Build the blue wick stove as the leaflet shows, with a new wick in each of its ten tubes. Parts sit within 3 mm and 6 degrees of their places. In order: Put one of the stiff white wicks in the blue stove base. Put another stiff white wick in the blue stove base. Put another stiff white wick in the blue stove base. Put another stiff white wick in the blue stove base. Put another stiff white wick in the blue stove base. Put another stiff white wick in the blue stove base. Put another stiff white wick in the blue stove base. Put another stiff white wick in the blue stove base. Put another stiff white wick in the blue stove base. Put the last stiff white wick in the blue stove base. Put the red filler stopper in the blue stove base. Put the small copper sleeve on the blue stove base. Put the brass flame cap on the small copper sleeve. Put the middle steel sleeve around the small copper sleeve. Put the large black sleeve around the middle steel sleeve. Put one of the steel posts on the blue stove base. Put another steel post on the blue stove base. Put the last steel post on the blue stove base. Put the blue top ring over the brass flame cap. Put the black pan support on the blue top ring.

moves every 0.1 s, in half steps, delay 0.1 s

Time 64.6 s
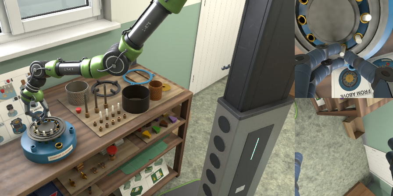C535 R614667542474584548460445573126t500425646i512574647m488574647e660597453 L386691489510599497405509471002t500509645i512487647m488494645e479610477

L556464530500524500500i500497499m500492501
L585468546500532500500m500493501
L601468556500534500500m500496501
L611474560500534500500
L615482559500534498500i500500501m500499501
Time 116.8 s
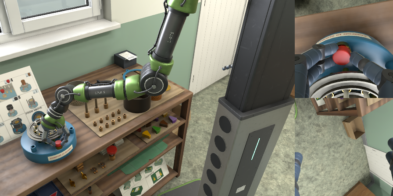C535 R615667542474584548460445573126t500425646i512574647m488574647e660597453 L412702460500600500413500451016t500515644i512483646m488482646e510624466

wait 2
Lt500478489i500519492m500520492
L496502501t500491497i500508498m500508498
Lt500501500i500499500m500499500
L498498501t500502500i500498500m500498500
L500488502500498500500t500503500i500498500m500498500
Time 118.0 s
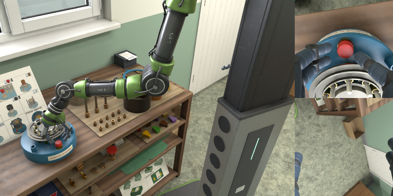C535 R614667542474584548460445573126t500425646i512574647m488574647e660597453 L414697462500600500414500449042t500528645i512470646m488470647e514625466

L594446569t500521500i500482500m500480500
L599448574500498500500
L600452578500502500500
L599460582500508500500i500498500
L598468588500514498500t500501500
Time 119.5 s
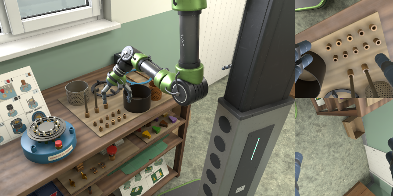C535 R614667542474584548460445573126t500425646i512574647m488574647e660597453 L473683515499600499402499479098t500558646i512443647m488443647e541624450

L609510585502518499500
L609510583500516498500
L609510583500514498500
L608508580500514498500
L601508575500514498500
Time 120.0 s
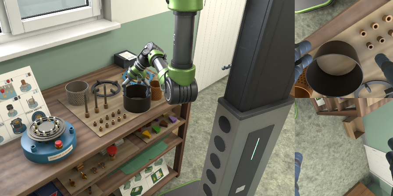C535 R614667542474584548460445573126t500425646i512574647m488574647e660597453 L496684533498600500400498492098t500558646i512443647m488443647e533625451

L584508562501512496500
L563506546501510496500
L536504528
hold
hold
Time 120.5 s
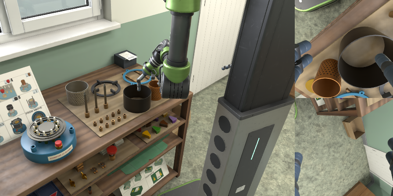C535 R614667542474584548460445574126t500425646i512574647m488574647e660597453 L512686545499600500400499500098t500558646i512443647m488443647e530626459

L500500500500500500500
L500500500
hold
B504499497
B515495489
B530490479
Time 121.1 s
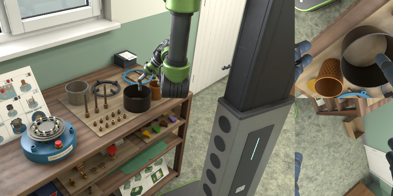C535 R614667542474584548460445574126t500425646i512574647m488574647e660597453 L513686546500600500400500501098t500558646i512443647m488443647e529626460

B542486471
B546484468
B541486471
B528490480
B512496491
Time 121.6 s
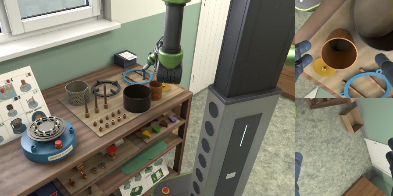C535 R619668562479584550467446577126t500425646i512574647m488574647e656598467 L518687576500600500401500510098t500558646i512443647m488443647e527626488

hold
hold
hold
hold
hold
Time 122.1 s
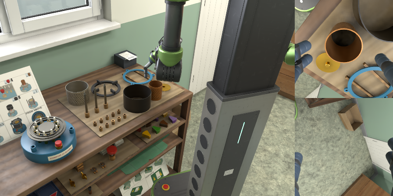C535 R620667561480583551469445577126t500425646i512574647m488574647e656597468 L520685576499600501401499512098t500558646i512443647m488443647e527626491

hold
hold
hold
hold
hold
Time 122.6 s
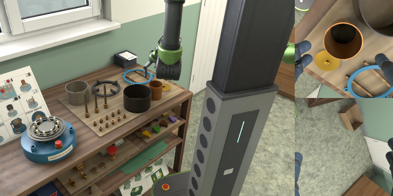C535 R620668564480584551469446578126t500425646i512574647m488574647e656597469 L520686580500600500401500512098t500558646i512443647m488443647e527626492

hold
hold
L499522504
L500542502
L500560500
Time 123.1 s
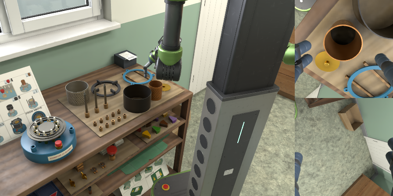C535 R620667564480584551469445578126t500425646i512574647m488574647e656597469 L520688579500600500401500512098t500558646i512443647m488443647e527626492

L500566500
L500560500
L500550500
L500530500
L500516500
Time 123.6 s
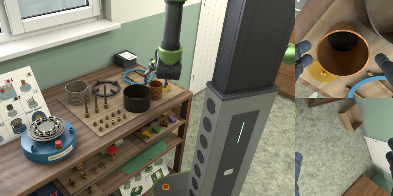C535 R620667563480584551469445578126t500425646i512574647m488574647e656597469 L520699579500600500401500512098t500558646i512443647m488443647e527626493

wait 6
L498500500
hold
hold
hold
Lt500496500i500504500m500504500
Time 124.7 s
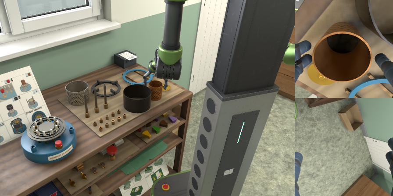C535 R620667563480584551469445578126t500425646i512574647m488574647e656597469 L519701579500600500401500512098t500558646i512443647m488443647e527626494

Lt500495500i500505500
Lt500495500i500505500m500505500
Lt500495500i500505500m500505500
Lt500495500i500505500m500505500
Lt500495500i500505500m500505500
Lt500495500i500505500m500505500
Lt500495500i500505500m500505500
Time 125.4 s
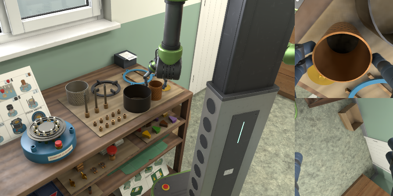C535 R620667563480584551469445578126t500425646i512574647m488574647e656597469 L519701579500600500401500512080t500549645i512452647m488452647e527626494

Lt500495500i500505500m500505500
Lt500499500i500501500m500501500
Lt500491500i500507500m500506500
Lt500482498i500513499m500513499
L500496500t500476496i500519498m500518498
L500482500
L498462500t500477496i500521498m500520498
L495432497500496500500
L489404493500494500500
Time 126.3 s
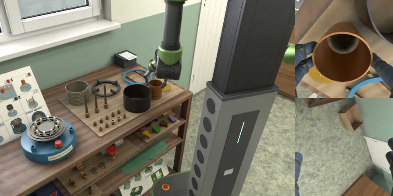C535 R620667563480584551469445578126t500425646i512574647m488574647e656597469 L519699579500600500401500512073t500544645i512454646m488455647e527626493

L477386484498490500500
L463380474498488500500
L442388461500484500500
L424402448500482500500
L407428436500478500500
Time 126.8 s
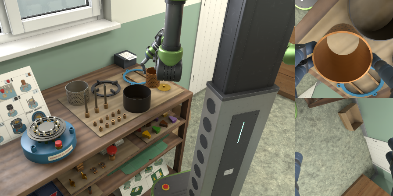C535 R620667563480584551469445578126t500425646i512574647m488574647e656597469 L512675575500600500400500503073t500544645i512454646m488455647e527625487

L396448429498478500500
L389468423498478501500
L386478420500480502500
L386486418500480502500
L389492415500480502500
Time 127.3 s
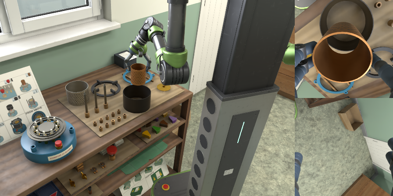C535 R620667563480584551469445578126t500425646i512574647m488574647e656597469 L492665561501600500401501489073t500544645i512454646m488455647e532624481

L390496413500482502500
L393500409500482502500
L393502408500484502500
L396504406500484502500
L396506406498486501500
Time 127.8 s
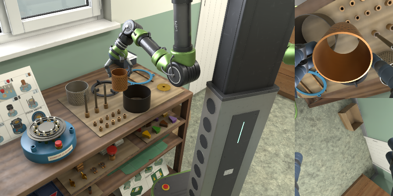C535 R620667563480584551469445578126t500425646i512574647m488574647e656597469 L469664542501600500403501476073t500544645i512454646m488455647e541624481

L396508406498486501500
L394508406498488501500
L394508406500488502500
L394508406500490502500
L394508406500490502500
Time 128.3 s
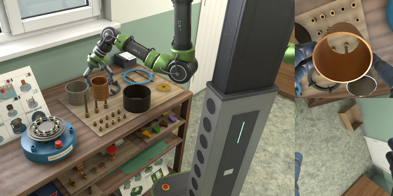C535 R620667563480584551469445578126t500425646i512574647m488574647e656597469 L445666520501600500406501466073t500544645i512454646m488455647e538625493

L391506407500492502500
L391504409500494502500
L391504409500496502500
L390504411498496501500
L390502411
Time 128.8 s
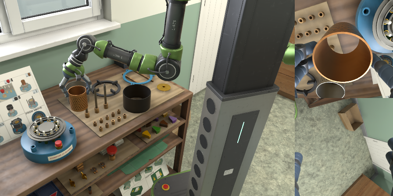C535 R620667563480584551469445578126t500425646i512574647m488574647e656597469 L425667502501600501408501461073t500544645i512454646m488455647e525626497

L392500411498496501500
L396500414500496502500
L402502420500494502500
L423504438500494502500
L449506456500494502500
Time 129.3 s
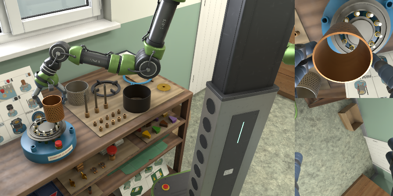C535 R620667563480584551469445578126t500425646i512574647m488574647e655597469 L400668482501600500409501458073t500544645i512454646m488455647e500622495

L475506477
hold
hold
hold
hold
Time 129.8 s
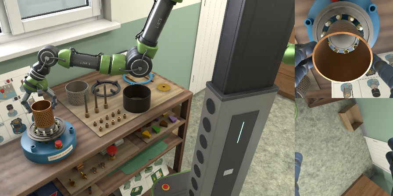C535 R620667563480584551469445578126t500425646i512574647m488574647e655597469 L395669478500600500410500456073t500544645i512454646m488455647e497621494

hold
hold
L502496500
hold
L504496501
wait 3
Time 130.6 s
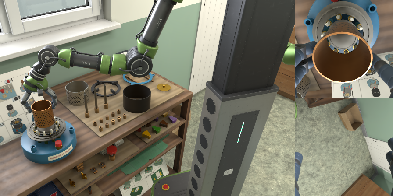C535 R620667563480584551469445578126t500425646i512574647m488574647e656597469 L396669478500600500410500456073t500544645i512454646m488455647e497621494

L501516502
L501532504
L503538505
L501530502
L502518500
L502512500
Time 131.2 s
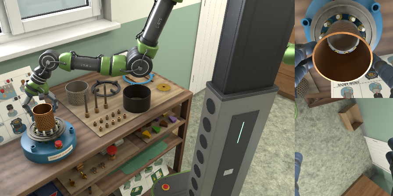C535 R620667563480584551469445578126t500425646i512574647m488574647e656597469 L395675478500600500410500456073t500544645i512454646m488455647e497621494

L502508500
L504508501
L502508500
L502508500
hold
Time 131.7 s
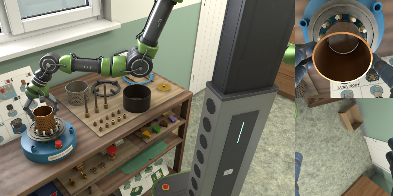C535 R620667563480584551469445578126t500425646i512574647m488574647e656597469 L395677478500600500410500456073t500544645i512454646m488455647e497621494

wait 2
Lt500488499i500511499m500510499
L502498500t500499500i500500501m500500501
L502496500t500501500i500498500m500498500
L502492500t500502500i500497500m500497500
L502476500t500503500i500497500m500497500
L505460503t500509500i500493500m500493500
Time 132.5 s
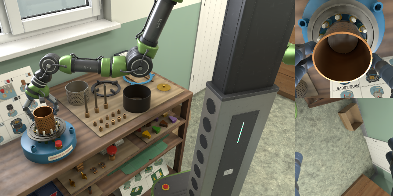C535 R620667563480584551469445578126t500425646i512574647m488574647e656597469 L395678478500600500410500456077t500546645i512452647m488452647e497621494

L521454524500502500500t500509500m500494500
L544460546500504500500i500497500m500496500
L567468572500508500500
L579470588500510500500
L587472598500512500500
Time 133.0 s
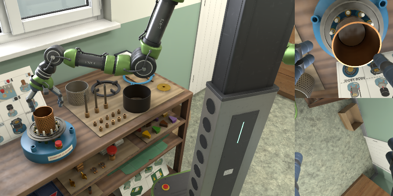C535 R620667563480584551469445578126t500425646i512574647m488574647e655597469 L403670486500600500409500459093t500555645i512446647m488446647e506624497

L590472601500512500500
L593476599500510500500
L595480600500510498500
L596486596500510498500
L598492594500512498500
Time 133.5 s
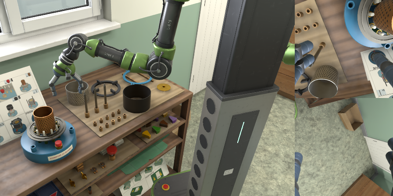C535 R620667563480584551469445578126t500425646i512574647m488574647e656597469 L419665506499600499406499466093t500555645i512446647m488446647e520626498

L601500593502510499500
L603506592502510499500
L603512590502510499500
L604516588500510500500
L605522584500508500500
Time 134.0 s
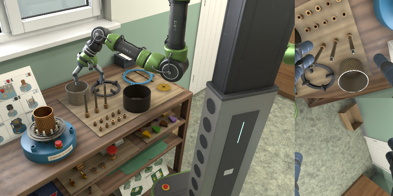C535 R620667563480584551469445578126t500425646i512574647m488574647e656597469 L440665526500600500404500473093t500555645i512446647m488446647e534626494

L605526582500508500500
L606530580502508499500
L606532580502508499500
L606536578502508499500
L606540578500508498500
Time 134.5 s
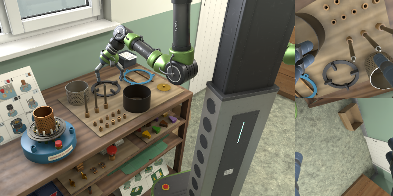C535 R620667563480584551469445578126t500425646i512574647m488574647e656597469 L463670543499600499402499479093t500555645i512446647m488446647e539625485

L607542576500508498500
L604542577500506498500
L604542577500506498500
L604544577500506498500
L604544579500506498500
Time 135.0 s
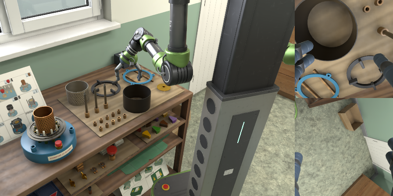C535 R620667563480584551469445578126t500425646i512574647m488574647e656597469 L487680561499600499401499484093t500555645i512446647m488446647e531625484

L603546581502506499500
L603546581
L602548581500504498500
L599548582
L597550584
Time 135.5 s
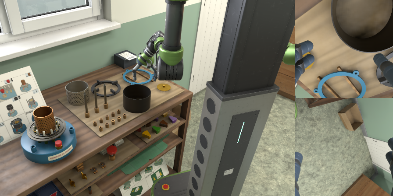C535 R620667563480584551469445578126t500425646i512574647m488574647e656597469 L506689577499600500401499488093t500555645i512446647m488446647e527626493

L592554587
L588556586
L583556582500498498500
L576554577502496499500
L559546560502496499500
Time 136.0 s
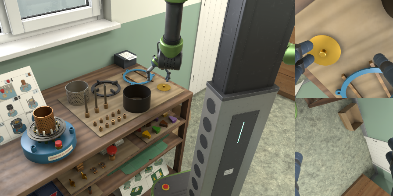C535 R620667563480584551469445578126t500425646i512574647m488574647e656597469 L527701597499600499401499488093t500555645i512446647m488446647e532623519

L539538541502496499500
L522524520
L509510506500498498500
hold
hold
